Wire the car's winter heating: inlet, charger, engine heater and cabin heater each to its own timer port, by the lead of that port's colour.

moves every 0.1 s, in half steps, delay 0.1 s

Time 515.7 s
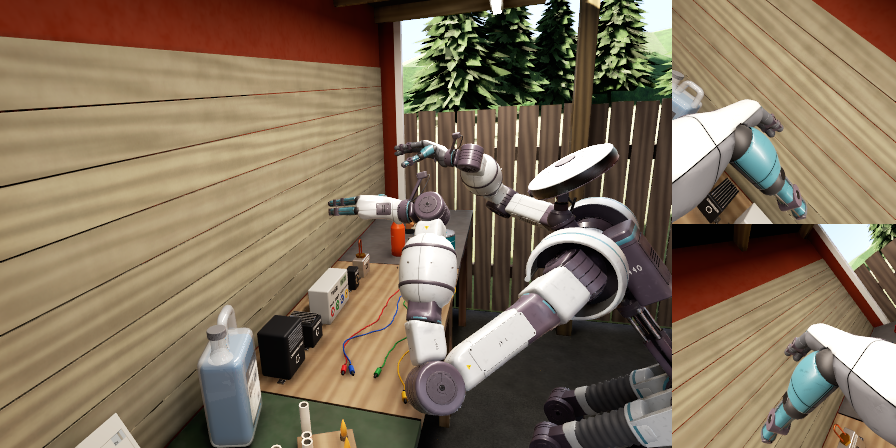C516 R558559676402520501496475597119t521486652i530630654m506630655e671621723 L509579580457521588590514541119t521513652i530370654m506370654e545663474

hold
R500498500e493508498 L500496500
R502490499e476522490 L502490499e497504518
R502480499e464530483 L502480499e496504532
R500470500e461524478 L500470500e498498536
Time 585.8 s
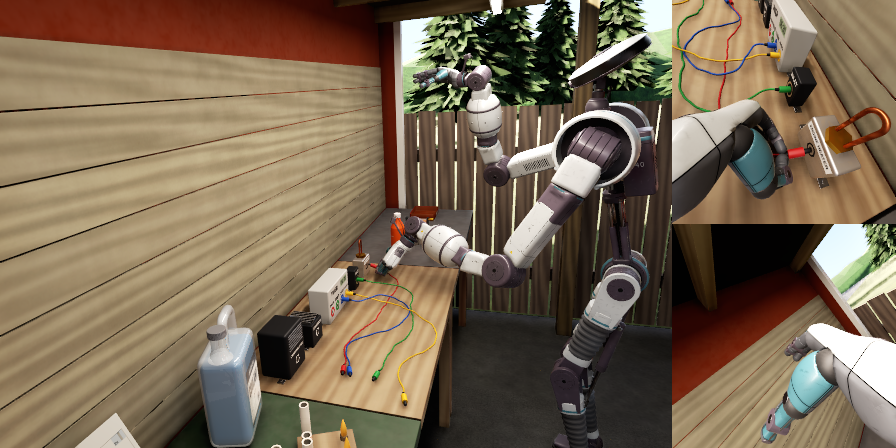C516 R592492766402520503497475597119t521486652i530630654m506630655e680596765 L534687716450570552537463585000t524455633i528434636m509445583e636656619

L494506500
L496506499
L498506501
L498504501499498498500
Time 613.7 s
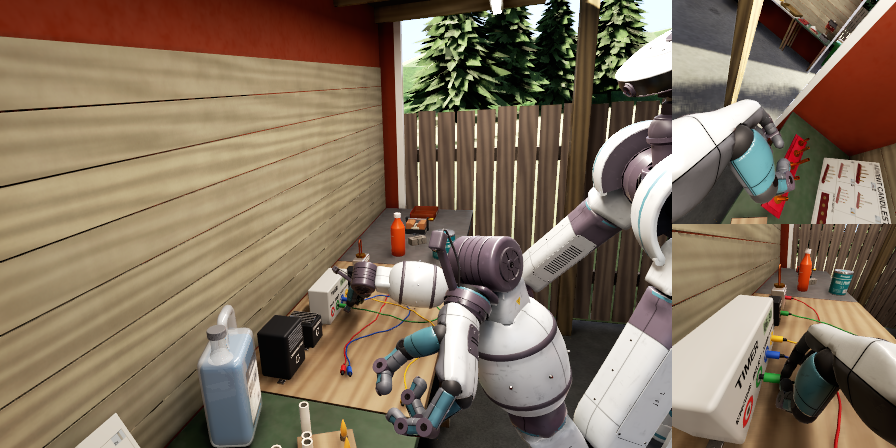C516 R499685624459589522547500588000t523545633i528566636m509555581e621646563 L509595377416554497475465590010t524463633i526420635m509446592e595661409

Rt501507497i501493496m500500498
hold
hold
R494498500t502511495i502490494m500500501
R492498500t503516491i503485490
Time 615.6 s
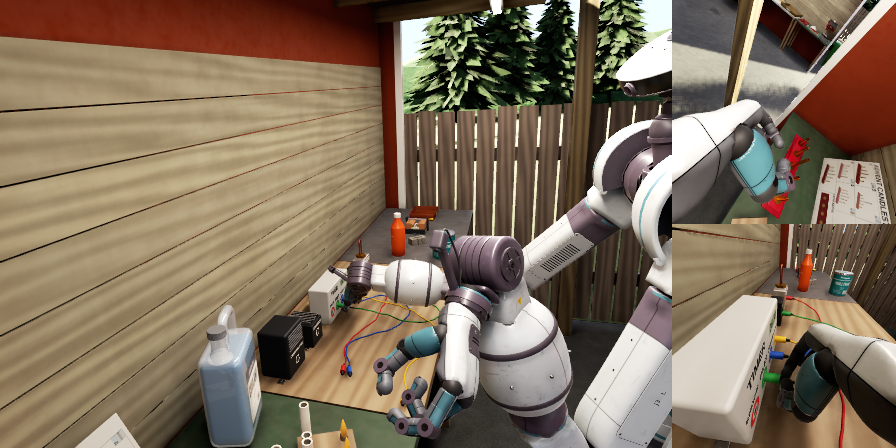C516 R497685625460589521548500588000t523546634i528565635m509556579e618644563 L509595376416554497475465590010t524463633i526420635m509446592e595661409

R498498499t503510495i502490496m500501499
R501498498t502508496i501493497
R503500497t502506497i501494498
R503500497t502505497i501495497
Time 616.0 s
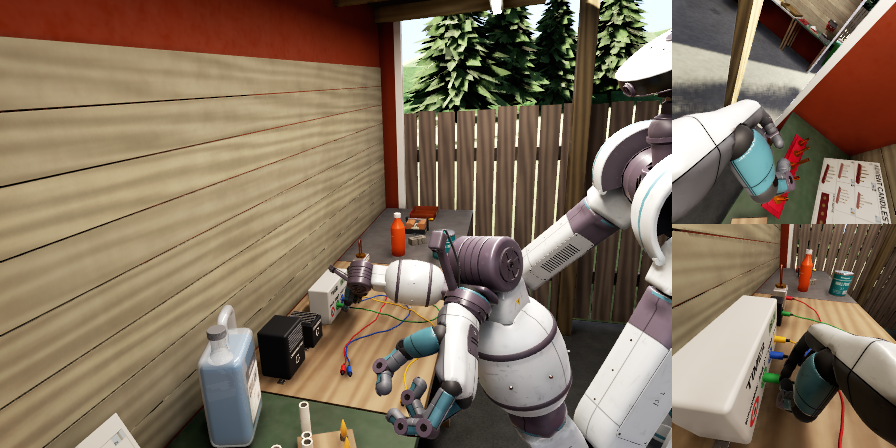C516 R497685624460589521547500588000t523545634i528565636m509556578e618644563 L509595376416554497475465590010t524463633i526420635m509446592e595661409

Ri501496498m500499501
Rt501504498m500499503
Ri500497499m500499505
Rt501503498m500499505
Ri500499499m500499504
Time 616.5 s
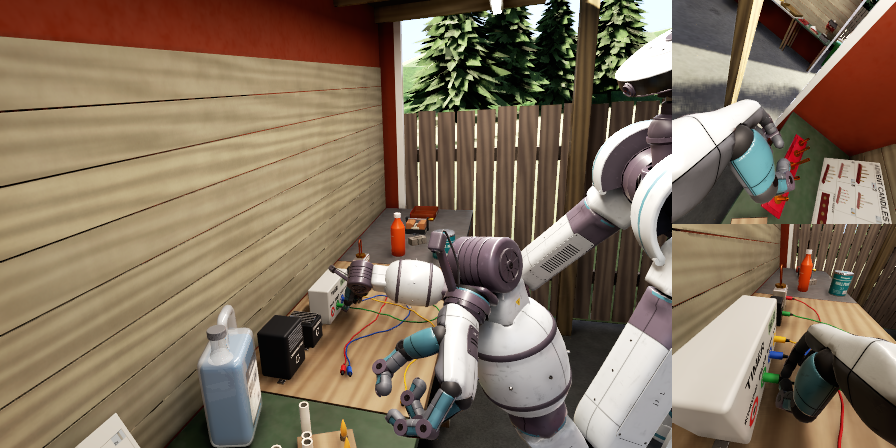C516 R497685624460589521547500588000t523544634i528565636m509555581e619644563 L508596376416554497475465590010t524463633i526420635m509446592e595661409

R501500498t500498499i499505500m500500503
Rt500494500i498512499m500501505
Rt500492501i498513500m500501505
Rt500494500m500501504
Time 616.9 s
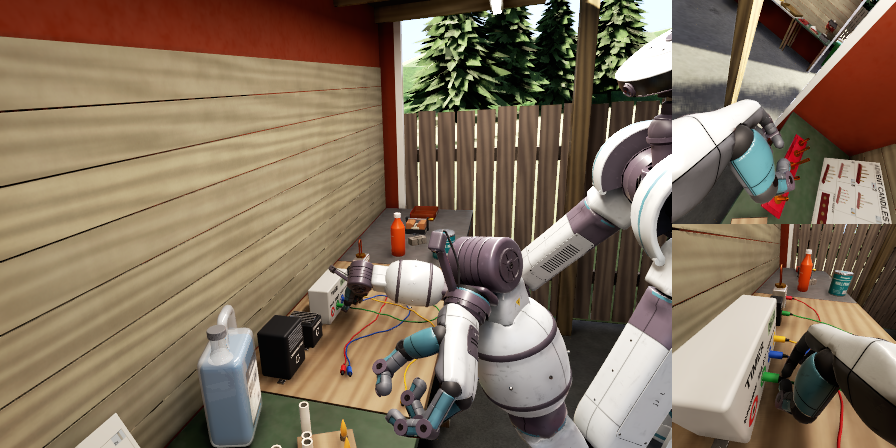C516 R497685624460589521547500588000t524542634i527570635m509555586e619644563 L509596376416554497475465590010t524463633i526420635m509446592e595661409

Rm500500503
Rm500499503
Ri500501500
hold
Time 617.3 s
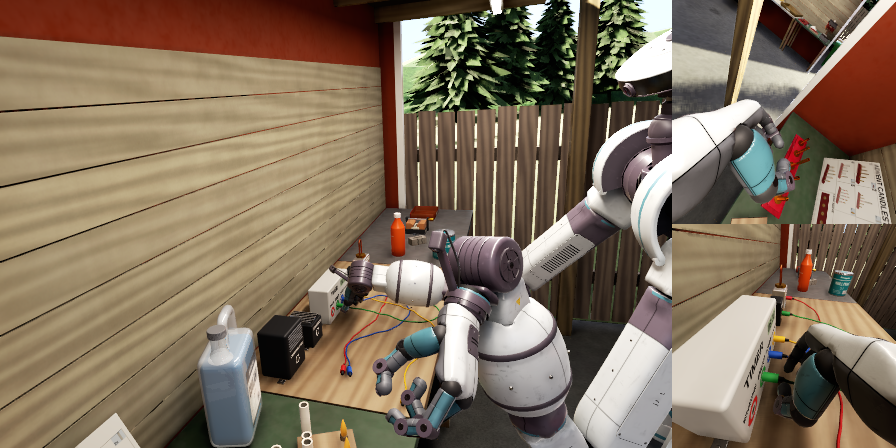C516 R497685624460589521547500588010t524536634i526579636m509555592e619644563 L509596376416554497475465590010t524463633i526420635m509446592e595661409

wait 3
R504496499
R509488495
R517476493
R522458490
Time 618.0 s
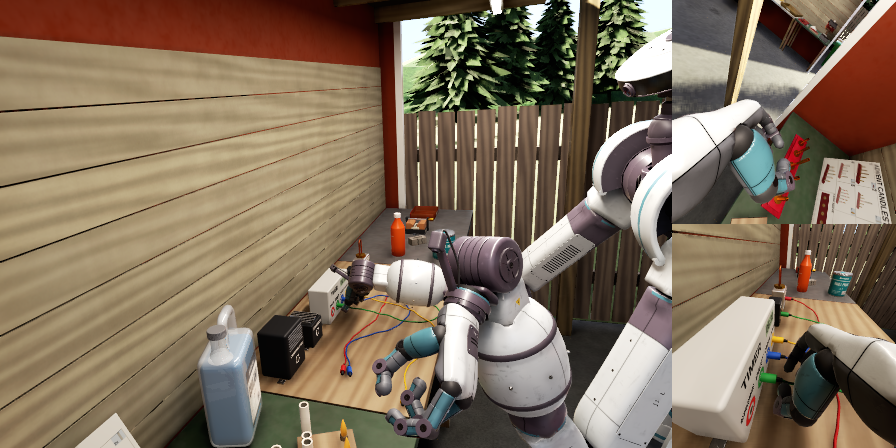C516 R499683624460589521547500588011t524536634i526580636m509554592e620645563 L508596376416554497475465590010t524463633i526420635m509446592e595661409

R522452481500492500500e530512512
R518460466500480500500e540516516
R510476454500470500500
R501490446500464500500
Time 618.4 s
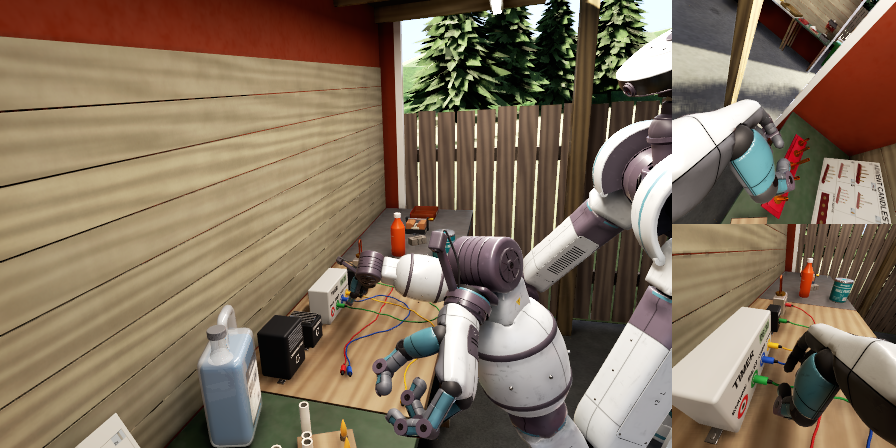C516 R503675618458589518540500592011t524536634i526580636m509554592e626648565 L509595376416554497475465590010t524463633i526420635m509446592e595661409

R495498443500460500500
R493502444499460498500
R493502444500460500500
R492502442498460501500e538508518
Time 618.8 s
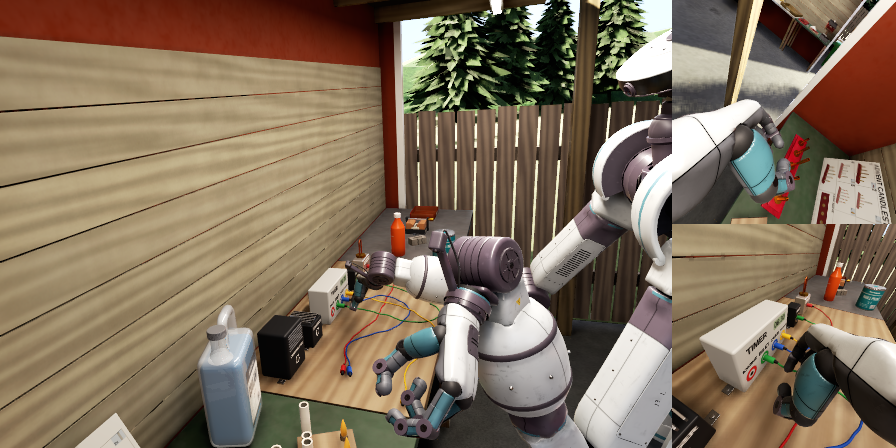C516 R502675607456589507514499599011t524536634i526580636m509554592e634652566 L509595376416554497475465590010t524463633i526420635m509446592e595661409

R494504441498460501500
R493502444498460501500
R493502444498458501500
R493500444498458501500
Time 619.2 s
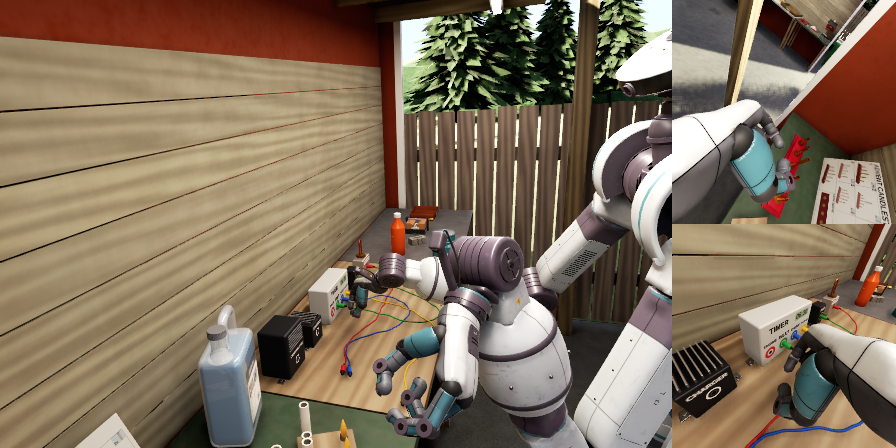C516 R500675594455589494486499599011t524536634i526580636m509554592e641653569 L509595376416554497475465590010t524463633i526420635m509446592e595661409

R493502444498460501500
R491502444498460501500e520492526
R491502444498460501500e516490529
R491500444498460501500e512488528
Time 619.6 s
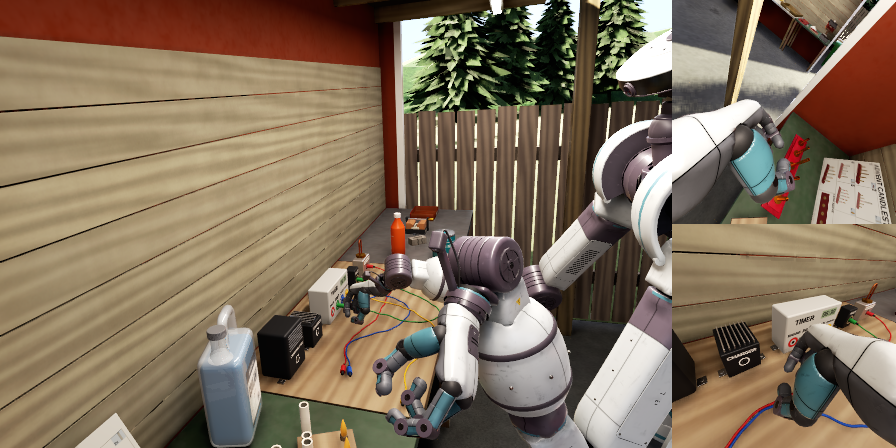C516 R499676582459589482459500591011t524536634i526580636m509554592e646653573 L509595376416554497475465590010t524463633i526420635m509446592e595661409

R490502443498460501500e509488525
R488500443498458501500
R491502444498458501500
R491504444498460501500
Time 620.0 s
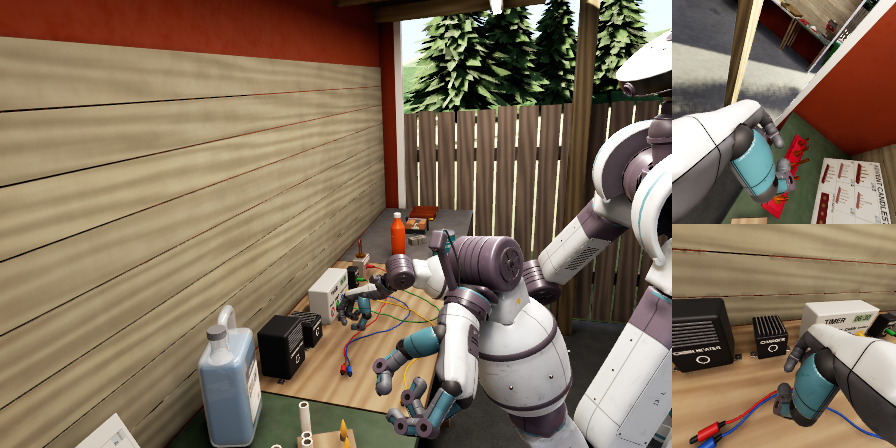C516 R498676570466589471435500576011t524536634i526580636m509554592e647650578 L509595376416554497475465590010t524463633i526420635m509446592e595661409

R490508443498460501500
R488510443498460501500
R488516443498460501500
R488522443498460501500
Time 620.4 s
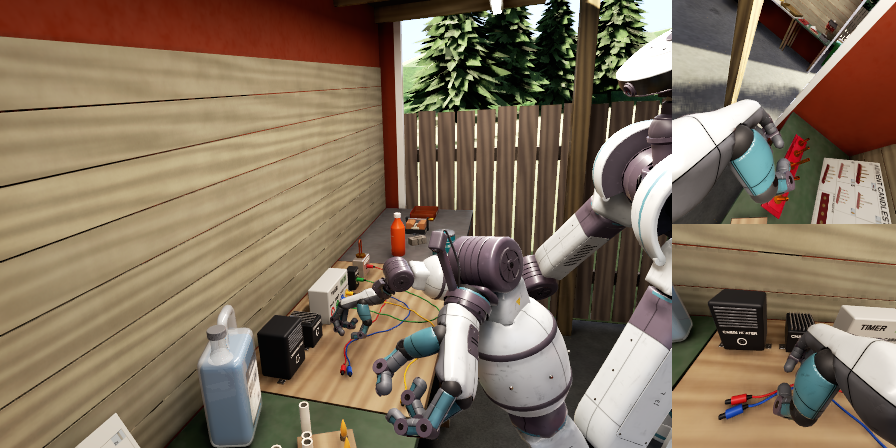C516 R496677558475589463417500556011t524536634i526580636m509554592e646647582 L509595376416554497475465590010t524463633i526420635m509446592e595661409

R489528445498462501500
R490528451498464501500
R493526460498472501500
R494520472500480500500
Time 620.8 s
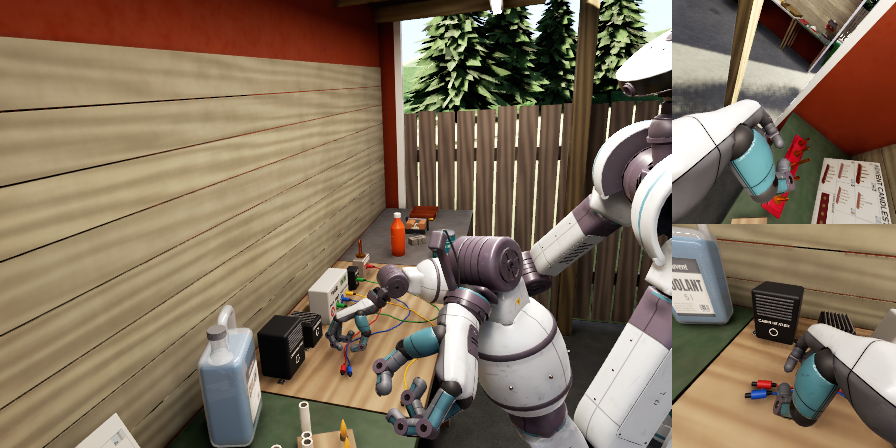C516 R495683547485589458406500533011t524536634i526580636m509554592e642644583 L509595376416554497475465590010t524463633i526420635m509446592e595661409

R495512483499488498500
hold
R498502499498498501500
R500500500
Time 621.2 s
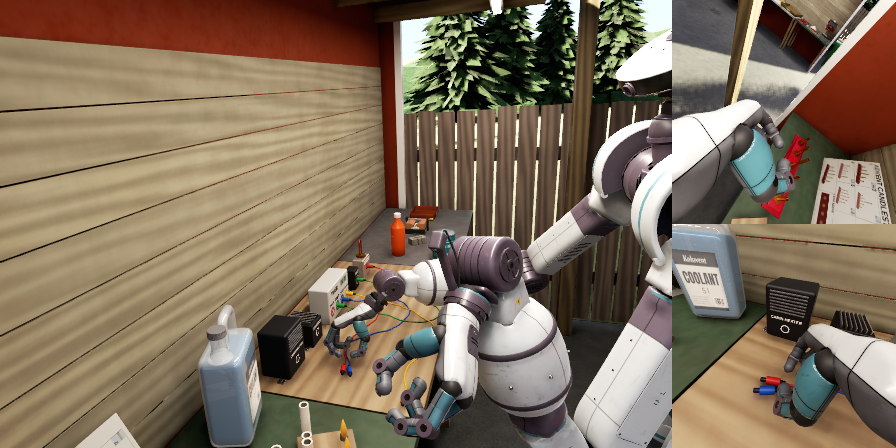C516 R494685544489589457403500526011t524536634i526580636m509554592e639643583 L509595376416554497475465590010t524463633i526420635m509446592e595661409

hold
R498500501t500502500i500498500
R494506502t500501499i500499499
R488510503500502500500t501503499i501497499m500500499
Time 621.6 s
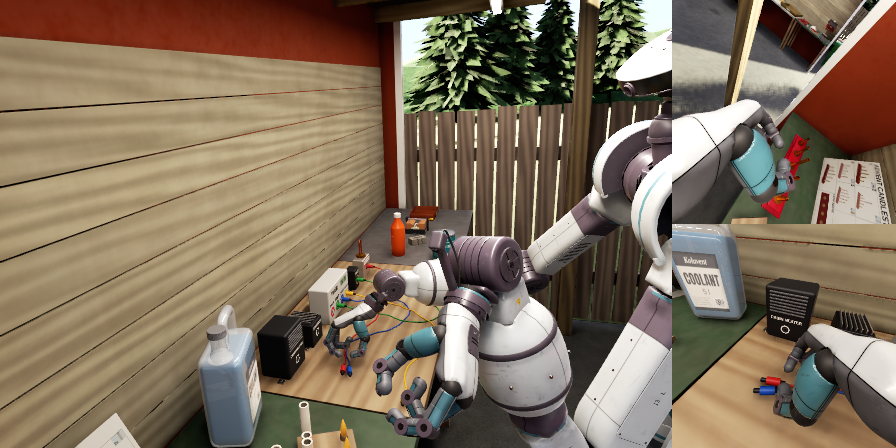C516 R494685544488589456403500525009t524537634i526579636m509554592e640643583 L509595376416554497475465590010t524463633i526420635m509446592e595661409

R485514504t500503500i500497500m500500501
R484516502500504500500t500500499i500499500m499500500
R488518503t500502499i500497499m500500498
R494518502t500501500i500499500m500500501
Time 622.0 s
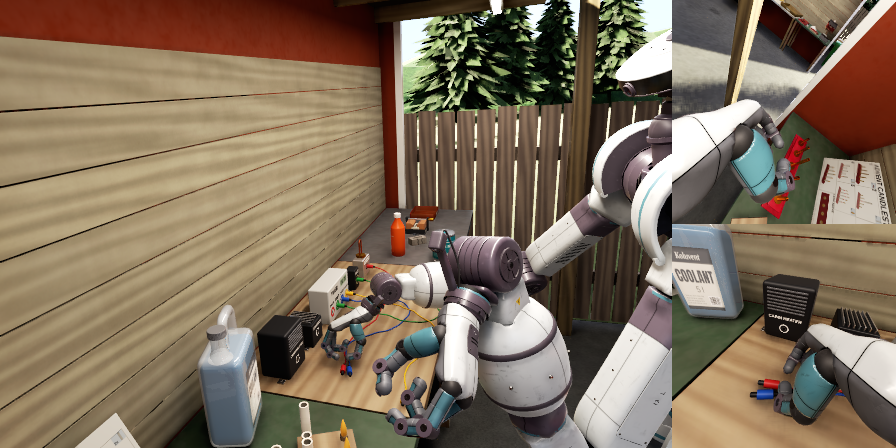C516 R491688544488589456404500527006t524539633i526577635m508554592e637644582 L509595376416554497475465590010t524463633i526420635m509446592e595661409

R498512501t501500500i500499500m500500501
R500508500t500500501i500501501e499496504
R500504500e497496505
R496502501
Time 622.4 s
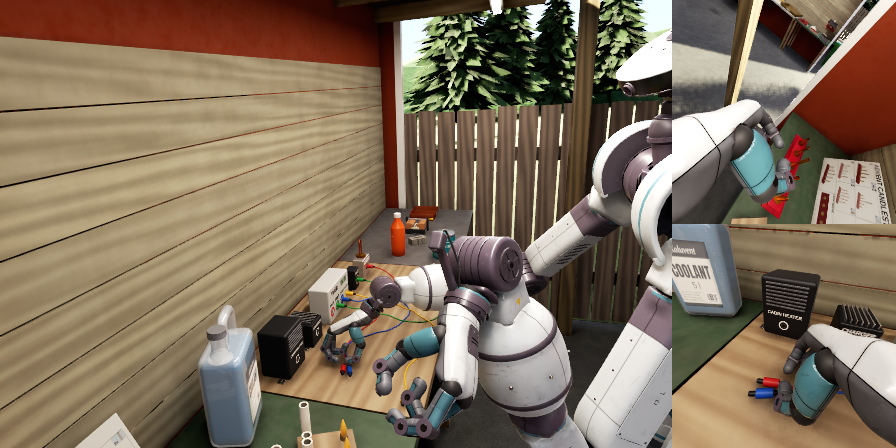C516 R491690544487589456404500528005t524540633i527576635m508554593e637644581 L509595376416554497475465590010t524463633i526420635m509446592e595661409

R494502502500496500500
R490502503500492500500
R486504502500488500500
R484510502500486500500
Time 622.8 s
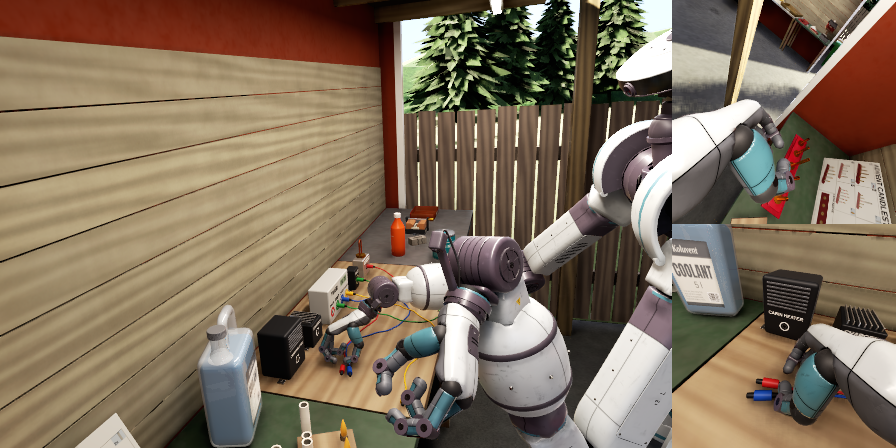C516 R489691545489589456403500524005t524540633i527576635m508554593e635643581 L509595376416554497475465590010t524463633i526420635m509446592e595661409

R484508502500484500500
R486506502500486500500
R490506501500488500500
R494506500500490500500
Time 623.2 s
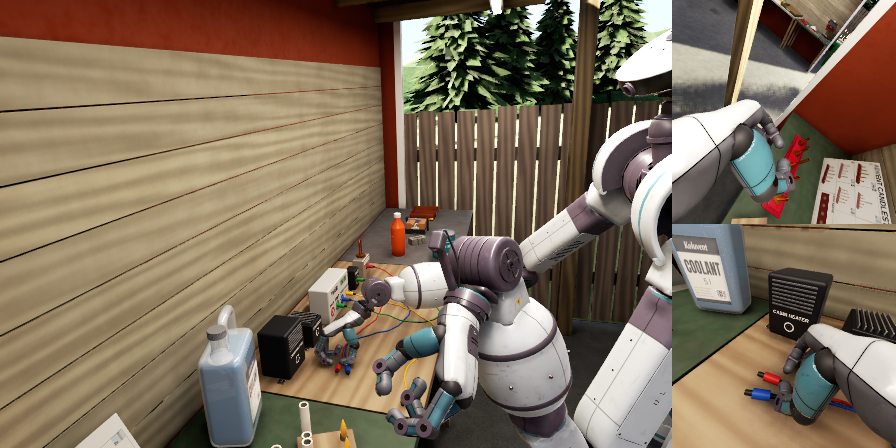C516 R487692545493589455401500514005t524540633i527576635m508554593e631640582 L509595376416554497475465590010t524463633i526420635m509446592e595661409

R496506501
Rt500501500
hold
Rt499501500
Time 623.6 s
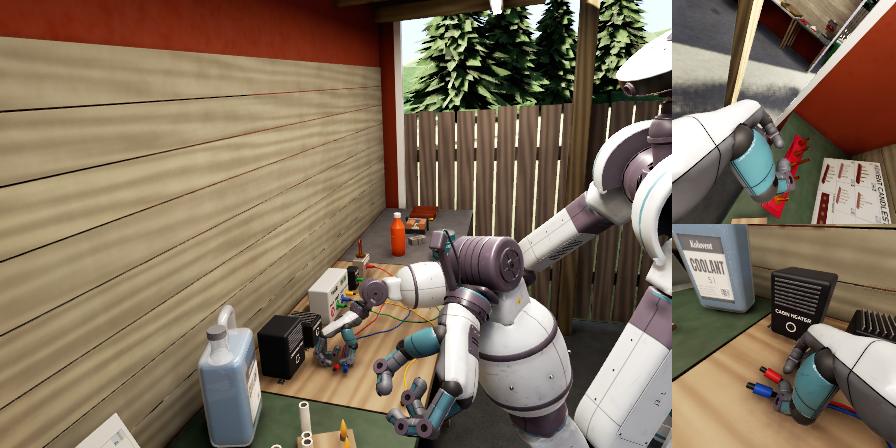C516 R486693545495589455401500511005t525540633i527576635m508554593e628639581 L509595376416554497475465590010t524463633i526420635m509446592e595661409

hold
hold
R500502500500510500500
R502502501500522500500
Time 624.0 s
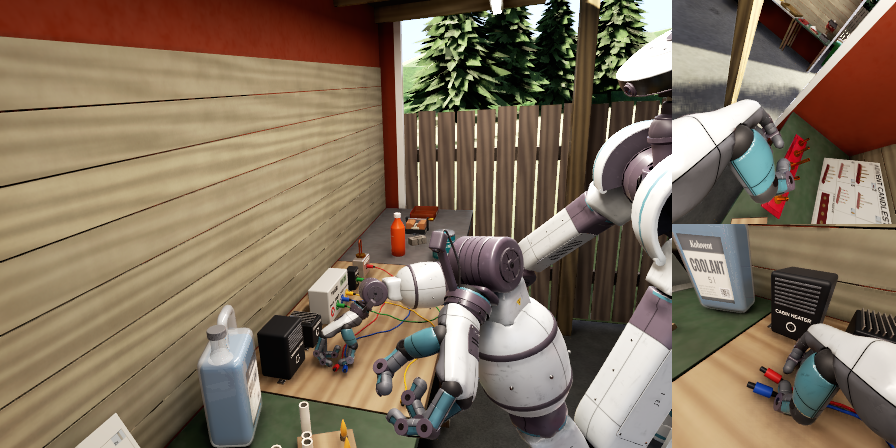C516 R486693545495589455401500511005t525540633i527576635m508554593e628639582 L509595376416554497475465590010t524463633i526420635m509446592e595661409

R505502503500530500500
R505500503500532500500
R505500503500530500500
R504500501501530502500t499499501
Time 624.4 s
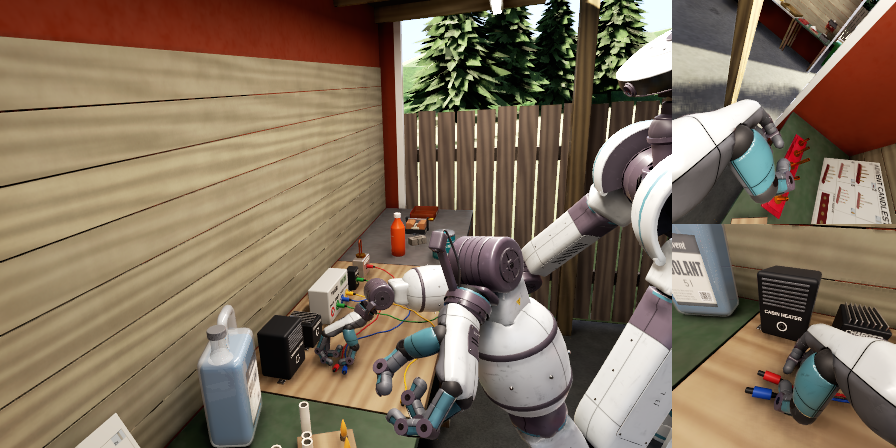C516 R486692545487589456405501530004t524541633i527576635m508554593e632642580 L509595376416554497475465590010t524463633i526420635m509446592e595661409

R502500501502530501500
R502500499502530499500
R501500502500520500500
Rt500499500
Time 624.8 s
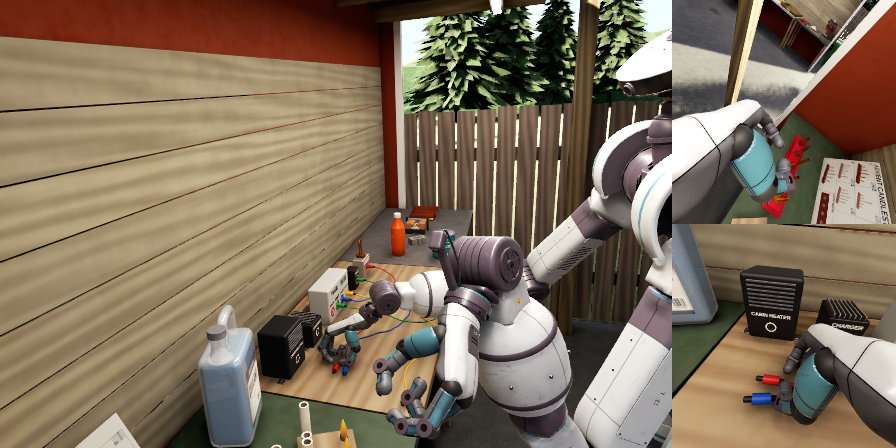C516 R487692546478589460412501548005t524541634i527576635m508554593e636648574 L509595376416554497475465590010t524463633i526420635m509446592e595661409

hold
R500500500
hold
hold
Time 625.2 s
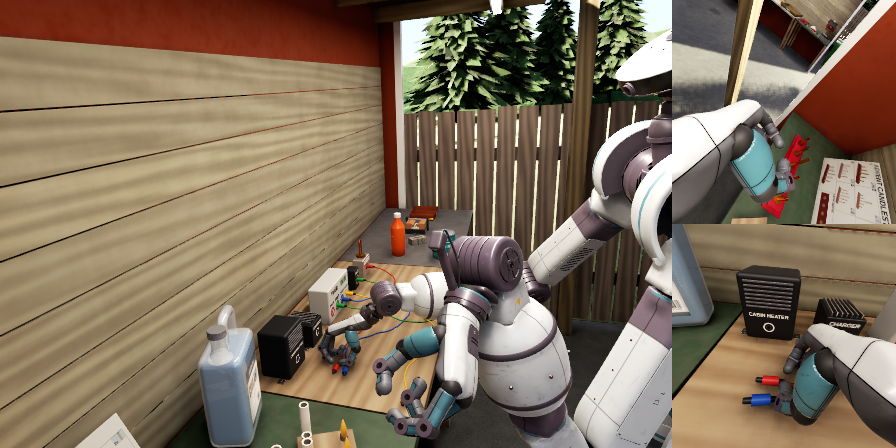C516 R487692546478589460413500550005t524540633i527576635m508554593e637649573 L509595377416554497475465590010t524463633i526420635m509446592e595661409

R500504500t500504500i500496500
R500508500t500505500i500495500
Rt500505500i500495500
Rt500504500i501495500
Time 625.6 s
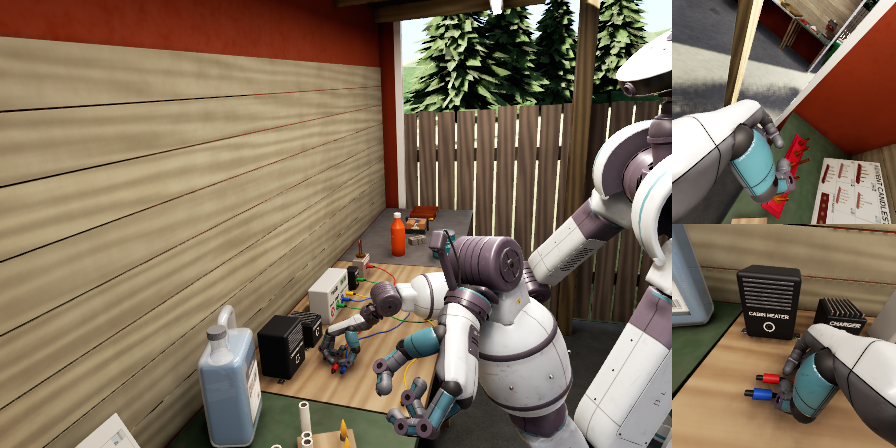C516 R487693546477589460413500550000t524543633i527572636m508554593e637649573 L509595376416554497475465590010t524463633i526420635m509446592e595661409

Ri501495500
Rt500503500i501495500
Rt499499500i500499500
Rt499502499i500497498m500500499
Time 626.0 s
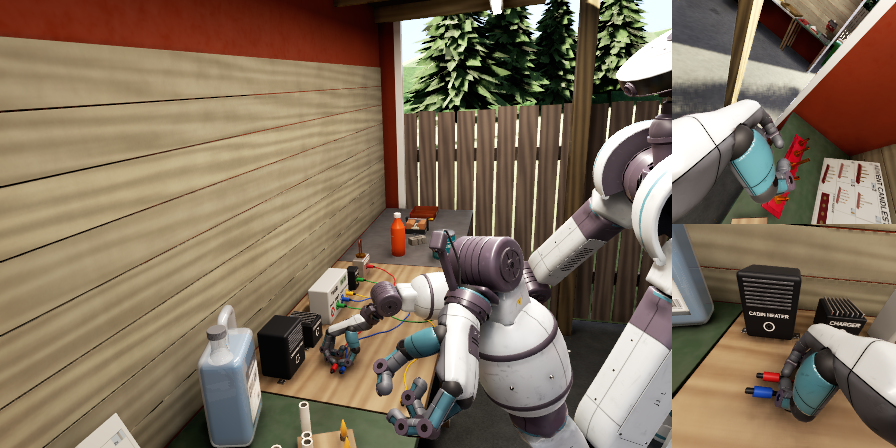C516 R487693546478589460413500550000t525545634i528568636m508554593e637649573 L509595376416554497475465590010t524463633i526420635m509446592e595661409

Rt500504498i501495497m500500496
Rt500506498i501494497
Rm500500496
Rm500500496
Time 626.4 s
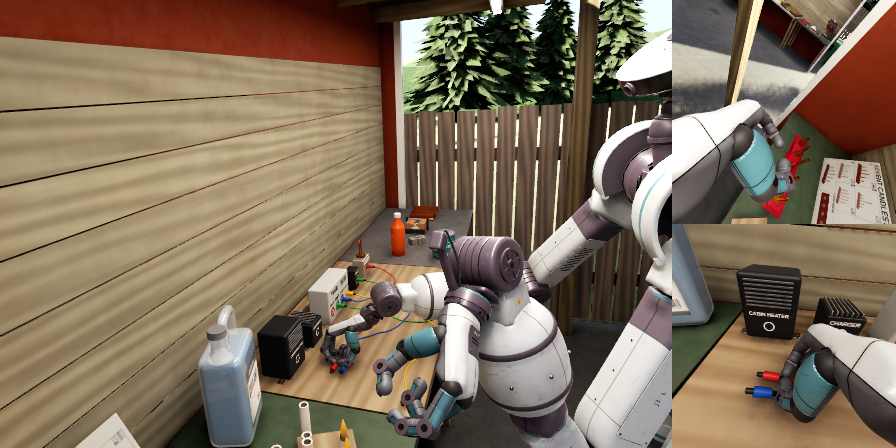C516 R487693546478589460413500550000t525545633i528566635m508554589e637649573 L509595376416554497475465590010t524463633i526420635m509446592e595661409

Rm500500496
R500496500500502500500m500500496
R504480499500504500500m500500496e504498507
R508462500501510502500m500500496
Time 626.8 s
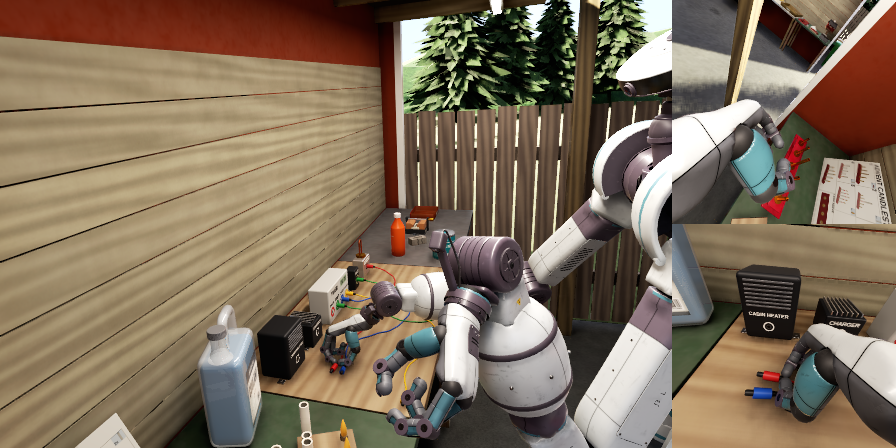C516 R487692546477589460414501550000t525545633i528566635m508555584e637649573 L509596376416554497475465590010t524463633i526420635m509446592e595661409

R514448504499518504500t500504499i500497499m500500496
R521452507499526504500t500503498m500501499
R522462511497534505500t500504498
R519470516498538507500t500505498i501496498
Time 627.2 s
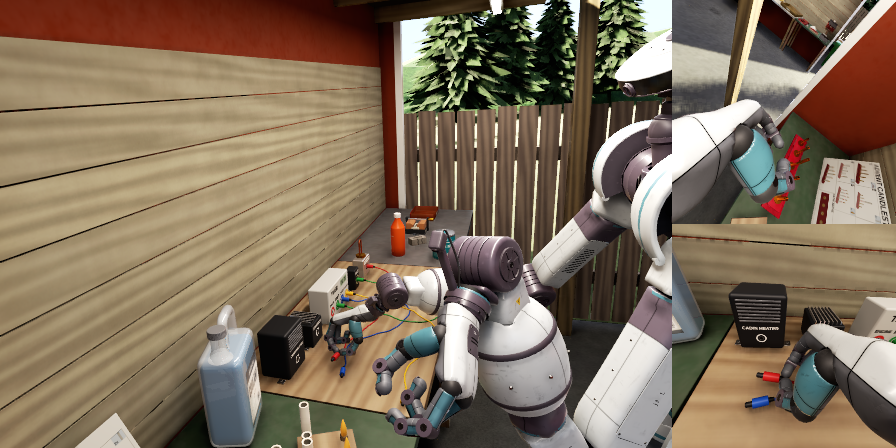C516 R490683547470588464421499562000t524545634i528567636m509555580e640651572 L509595376416554497475465590010t524463633i526420635m509446592e595661409

R517476518498540507500i501495498m500500499
R519478524500538506500t501506497i501495497
R519482532500538506500t501507497i501494497m500500498e515522465
R522488544498540507500e514518469
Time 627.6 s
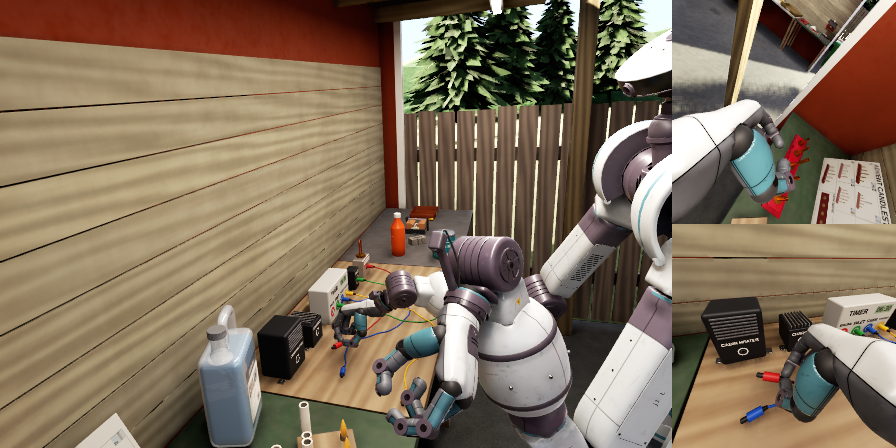C516 R493677552457586471440497580000t524545634i528566635m509555580e645657564 L509595376416554497475465590010t524463633i526420635m509446592e595661409

R522492550498540507500e512516470
R523496560497540505500e510516470
R523498566499540504500e509514473
R523504575500540506500e508512477
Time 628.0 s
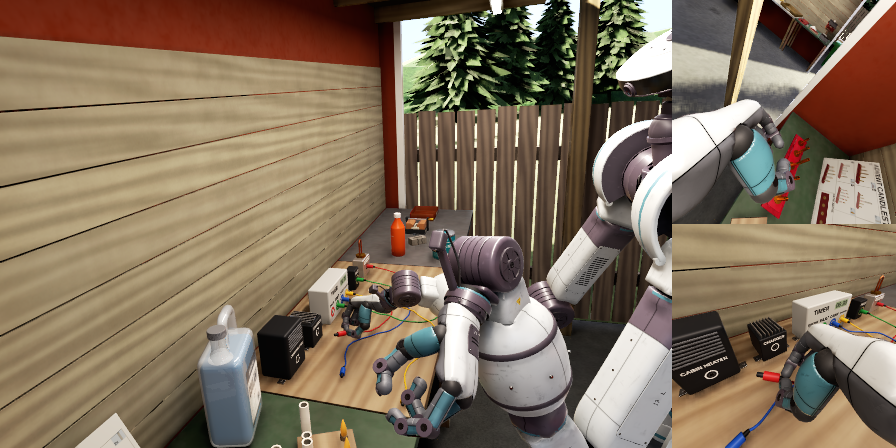C516 R497676563447583482465497593000t524546634i528566635m509556579e648660558 L509595376416554497475465590010t524463633i526420635m509446592e595661409

R522504581500540506500e505508482
R524508587498540507500e502506485
R525510589497540505500e498504486
R523512591499538504500e494502487
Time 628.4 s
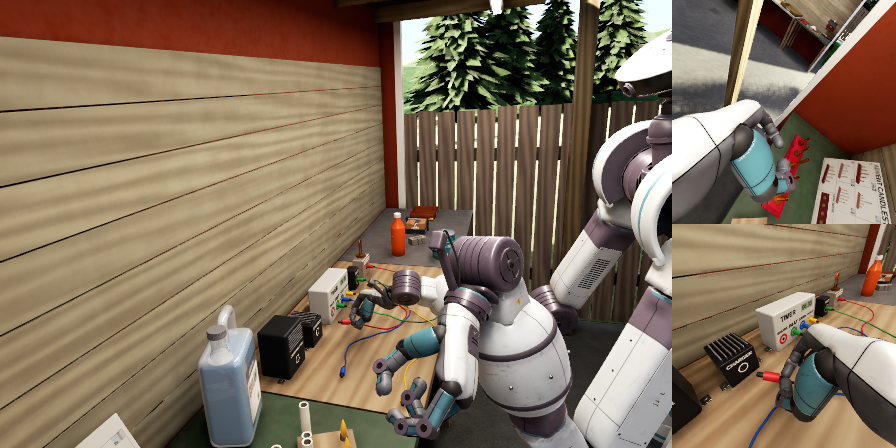C516 R501676580440580496491498600000t524546634i528566635m509556579e649662555 L509595376416554497475465590010t524463633i526420635m509446592e595661409

R521512590499538504500e489500489
R513516586500536506500e481496491
R501522579499534504500e471490502
R486528568499528504500e465480522
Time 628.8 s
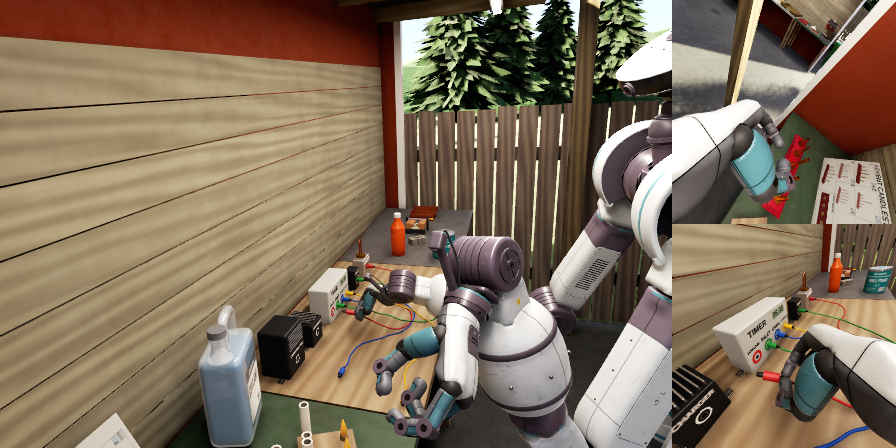C516 R505679598438578510516500599000t524546634i528566635m509556579e647662553 L509595376416554497475465590010t524463633i526420635m509446592e595661409

R477530558501522502500e461476532
R475530544501514502500
R478524531500510500500
R484514519500506500500
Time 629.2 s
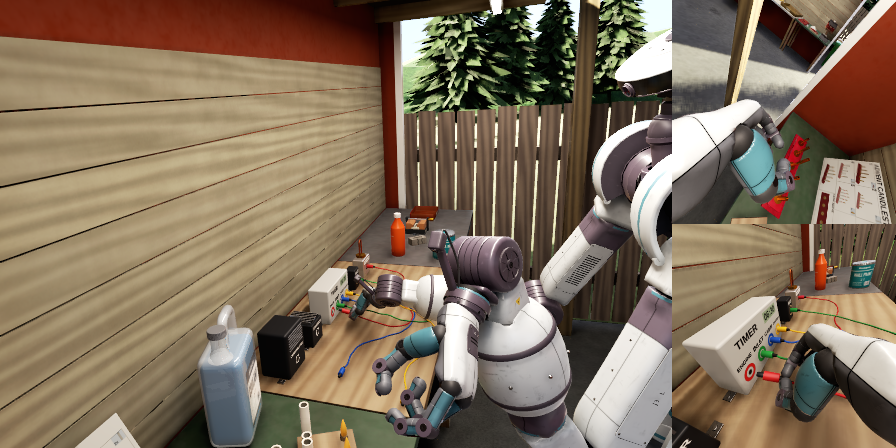C516 R500685610439577518529501596000t524546634i528566635m509556579e640658557 L508595377416554497475465590010t524463633i526420635m509446592e595661409

hold
R498502501t501506497i501495498
Rt500504498i500497499
Rm500500502
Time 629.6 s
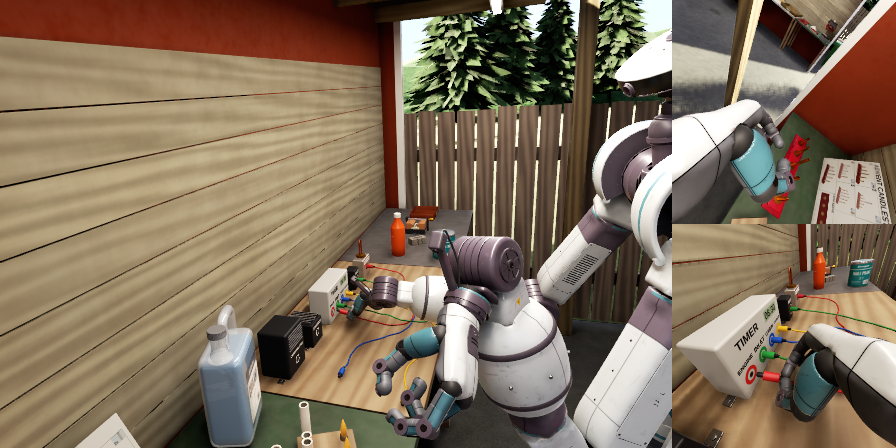C516 R499686611439577520531501595000t524546634i528566636m509556579e637657557 L509595376416554497475465590010t524463633i526420635m509446592e595661409

Rm500500503
R491496498499502502500m500499504
R484494496
R483496499
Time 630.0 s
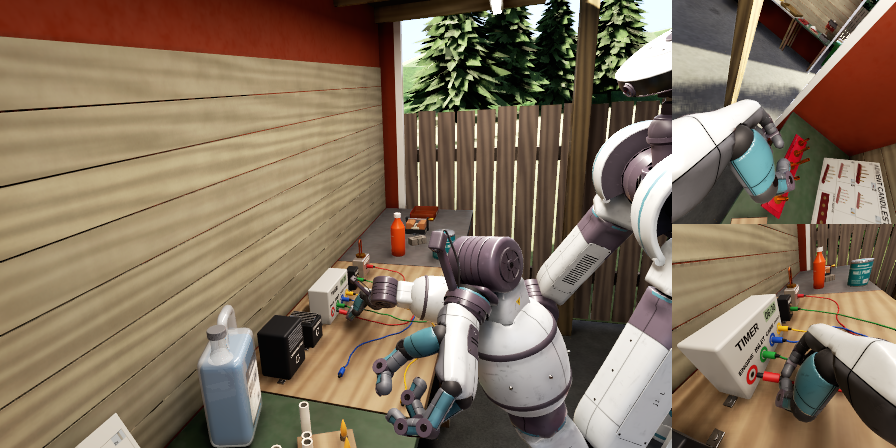C516 R498685611438576520532501595000t524545634i528566636m509555582e637657556 L509595376416554497475465590010t524463633i526420635m509446592e595661409

R490504503
R495508505
R498506507
R498506507
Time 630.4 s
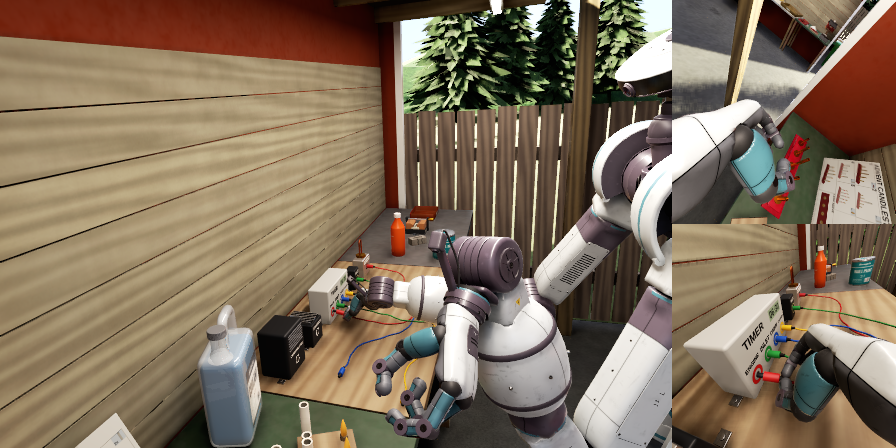C516 R496686612438576520532501595000t524545634i528566636m509554583e634656556 L509595376416554497475465590010t524463633i526420635m509446592e595661409

R497506505
R497504503
R499504502499502498500
R499502502498504494500e489490511
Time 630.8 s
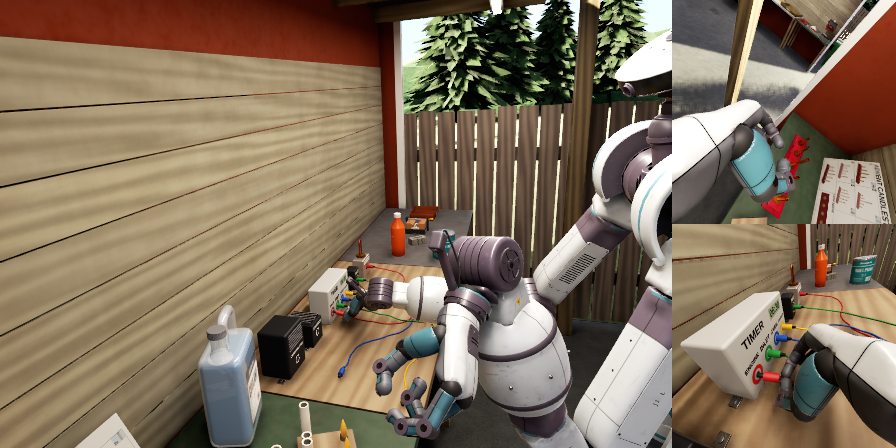C516 R495687612439576520532501595000t524545634i528566636m509554583e633656556 L509595376416554497475465590010t524463633i526420635m509446592e595661409

R497502503497506490500e482484517
R497502503497506488500e476480519
R498502501495508489500i501496498e475480513
R498498501495508489500i501497498
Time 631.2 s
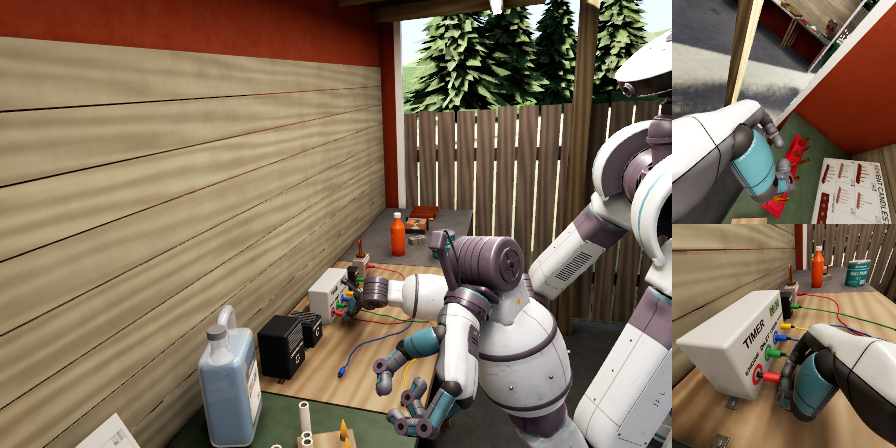C516 R495688613444580521536501593000t524545634i528566636m509554583e630653559 L509595376416554497475465590010t524463633i526420635m509446592e595661409

R498500501494508487500i501496498
R495494497494506487500i500497499e466480503
R492486494494508485500e463474510
R492482494494508487500i501496498m500500499e464472512
